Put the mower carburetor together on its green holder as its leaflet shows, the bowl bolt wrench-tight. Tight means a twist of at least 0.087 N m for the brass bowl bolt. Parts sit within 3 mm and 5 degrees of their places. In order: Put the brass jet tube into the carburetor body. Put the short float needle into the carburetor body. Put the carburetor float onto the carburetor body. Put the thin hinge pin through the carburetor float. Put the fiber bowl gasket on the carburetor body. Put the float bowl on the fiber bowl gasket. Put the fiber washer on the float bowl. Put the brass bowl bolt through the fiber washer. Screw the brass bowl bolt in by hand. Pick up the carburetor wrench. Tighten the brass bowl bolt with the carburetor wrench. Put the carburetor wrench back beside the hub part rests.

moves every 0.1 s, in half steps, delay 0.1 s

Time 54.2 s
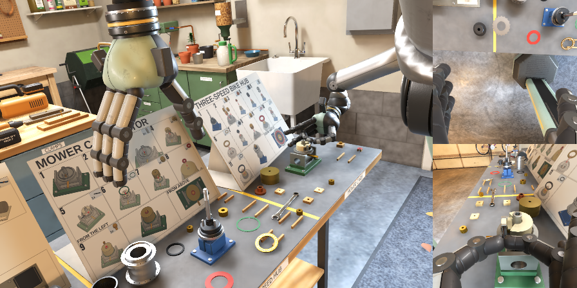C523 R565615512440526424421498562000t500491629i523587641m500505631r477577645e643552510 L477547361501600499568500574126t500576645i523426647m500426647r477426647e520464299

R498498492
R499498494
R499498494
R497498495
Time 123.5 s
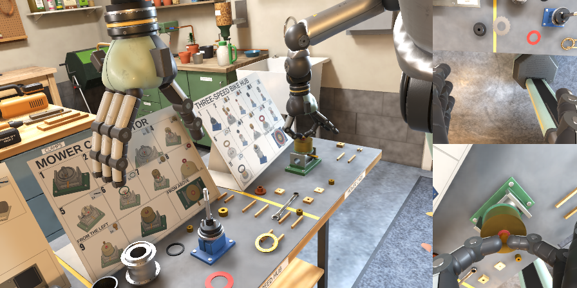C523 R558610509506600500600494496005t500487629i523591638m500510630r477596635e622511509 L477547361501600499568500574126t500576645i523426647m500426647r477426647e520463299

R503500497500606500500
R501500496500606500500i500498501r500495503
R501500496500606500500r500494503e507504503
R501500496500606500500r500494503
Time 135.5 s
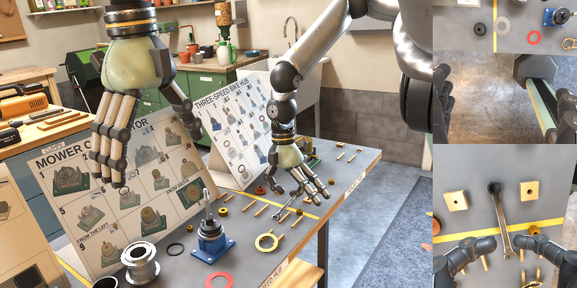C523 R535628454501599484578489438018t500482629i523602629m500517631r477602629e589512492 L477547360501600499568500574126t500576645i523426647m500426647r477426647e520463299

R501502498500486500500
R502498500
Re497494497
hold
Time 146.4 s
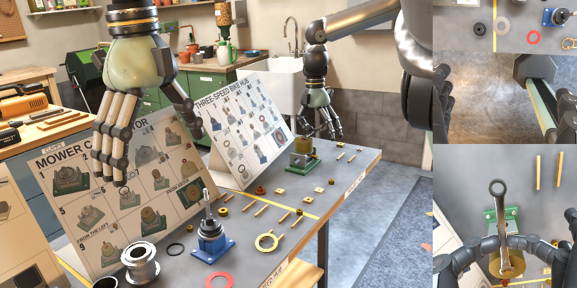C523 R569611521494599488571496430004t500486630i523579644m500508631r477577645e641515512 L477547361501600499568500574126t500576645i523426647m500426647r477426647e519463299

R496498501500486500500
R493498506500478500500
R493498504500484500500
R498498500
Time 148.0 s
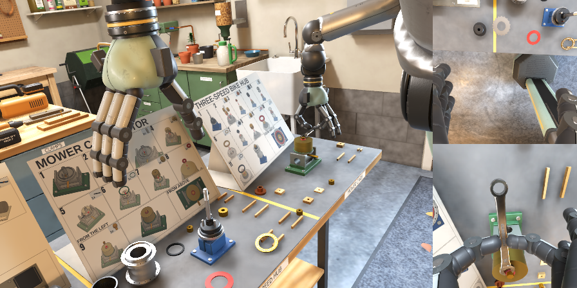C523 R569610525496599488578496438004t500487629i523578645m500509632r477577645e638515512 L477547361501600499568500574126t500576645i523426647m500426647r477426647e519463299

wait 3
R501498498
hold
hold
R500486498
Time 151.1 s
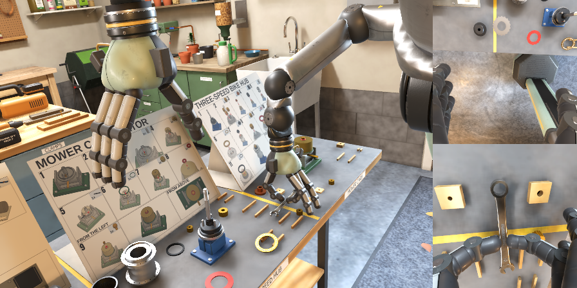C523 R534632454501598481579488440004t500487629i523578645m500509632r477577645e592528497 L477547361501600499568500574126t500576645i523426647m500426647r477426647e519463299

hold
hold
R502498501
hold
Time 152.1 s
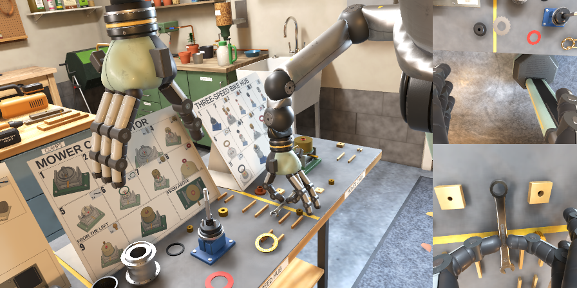C523 R534633454501598481579488440004t500487629i523578645m500509632r477577645e592528497 L477547361501600499568500574126t500576645i523426647m500426647r477426647e519463299

R502510500
R502508500
R502498500
R504496499
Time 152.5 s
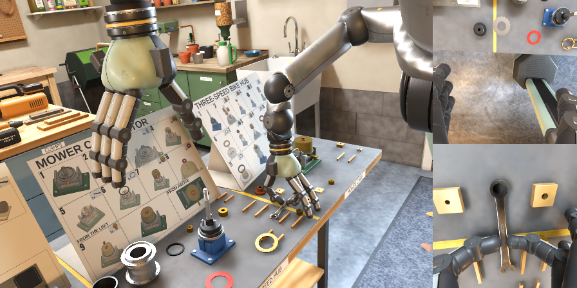C523 R534634454502598481579487441004t500487629i523580644m500509632r477577645e591529496 L477547361501600499568500574126t500576645i523426647m500426647r477426647e519463299

hold
hold
hold
hold
Rt500503498m500493495
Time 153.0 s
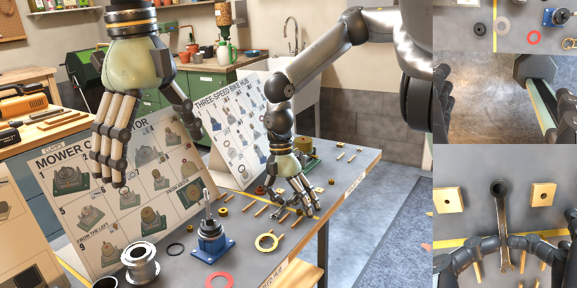C523 R534634454501598481579487441004t500487629i523579645m500509631r477577645e592529496 L477547361501600499568500574126t500576645i523426647m500426647r477426647e519463299

Rt500501500m500498499
Rt500499500i500499500m500501500
Ri500499500
Ri500501500m500502500
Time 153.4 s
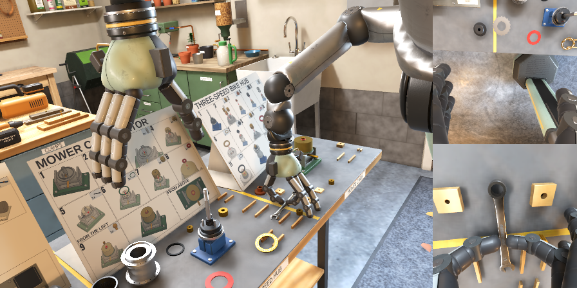C523 R534634454501598481579487440005t500486630i523579645m500509631r477577645e592529496 L477547361501600499568500574126t500576645i523426647m500426647r477426647e519463299

Rt500498500i500500501m500502500
Rt500496500i500503499m500504500r500503499
Rt500494500i500506497m500508500r500510495
Ri500516490r500514493
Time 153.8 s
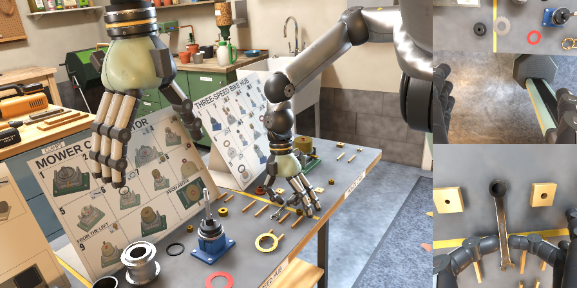C523 R534634454501598481579488440011t500484630i523581644m500512631r477579644e592529497 L477547361501600499568500574126t500576645i523426647m500426647r477426647e519463299

Rt500498499r500514492
Ri500510493r500512492
Ri500506495r500511492
Ri500505496m500500499
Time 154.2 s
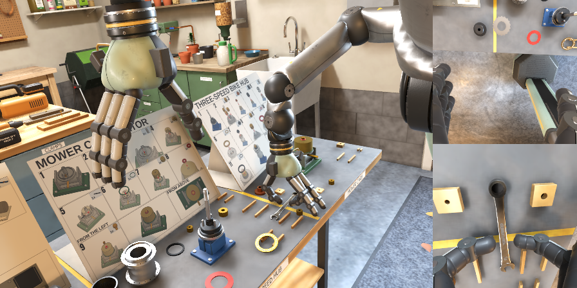C523 R534634454501598481579488440019t500481629i523596635m500518631r477595635e592529497 L477547361501600499568500574126t500576645i523426647m500426647r477426647e519463299

Ri500506495r500505496
hold
Rr500501499
hold
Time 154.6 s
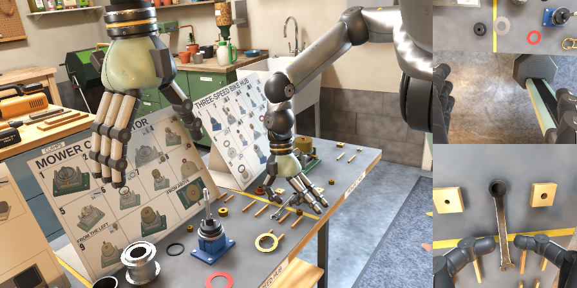C523 R534634454501598481579488440019t500481629i523602630m500518630r477602630e592529497 L477547361501600499568500574126t500576645i523426647m500426647r477426647e519463299

R502496501
R502488501
R504476499r500502498
R505460497
R507446496
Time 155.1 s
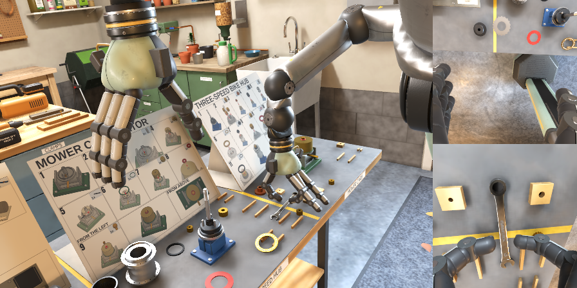C523 R534630454501598481579488440019t500481629i523602630m500518630r477601631e593526497 L477547361501600499568500574126t500576645i523426647m500426647r477426647e519463299

R511432493
R512420489
R514416489
R514416489
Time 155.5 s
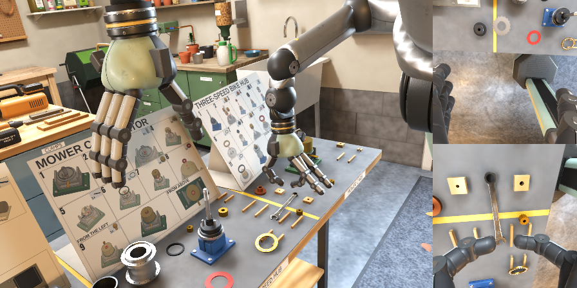C523 R536615452501598481579488440019t500481629i523602630m500518630r477601631e596517499 L477547361501600499568500574126t500576645i523426647m500426647r477426647e519463299

R514426491e512454499
R510438491
R509452494
R507466496
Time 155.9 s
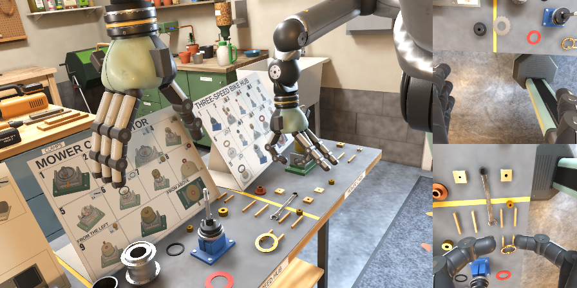C523 R538600450501598482580488441019t500481629i523602630m500518630r477601631e599509499 L477547360501600499568500574126t500576645i523426647m500426647r477426647e519463299

R506482499
R504494499
R502498500500502500500
hold
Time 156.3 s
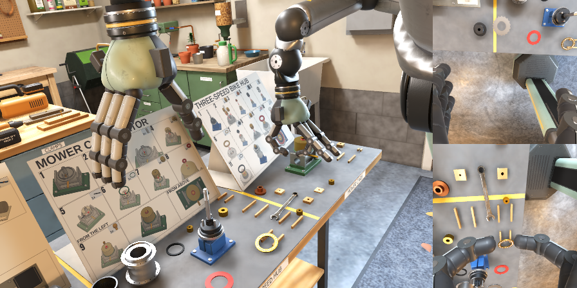C523 R538596450501598481579488440019t500481629i523602630m500518630r477601631e600508499 L477547361501600499568500574126t500576645i523426647m500426647r477426647e519463299

hold
hold
hold
hold
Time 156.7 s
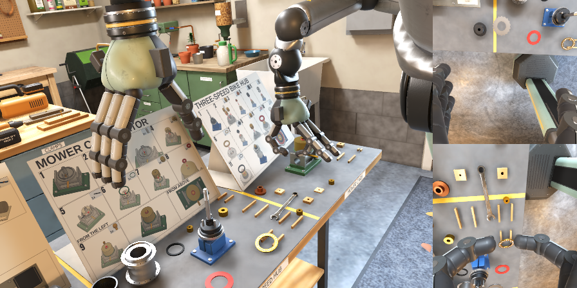C523 R538596450501598482579488440019t500481629i523602630m500518630r477601631e599508499 L477547361501600499568500574126t500576645i523426647m500426647r477426647e519463299

hold
hold
hold
hold
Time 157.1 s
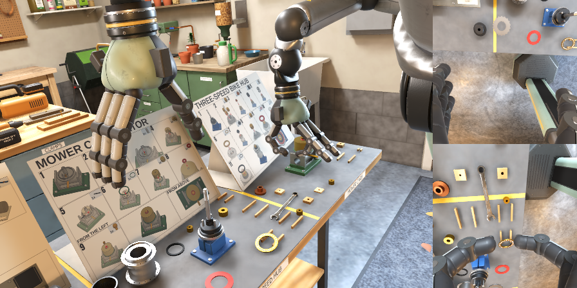C523 R538596450501598482579488440019t500481629i523602630m500518630r477601631e599508499 L477547361501600499568500574126t500576645i523426647m500426647r477426647e519463299

done
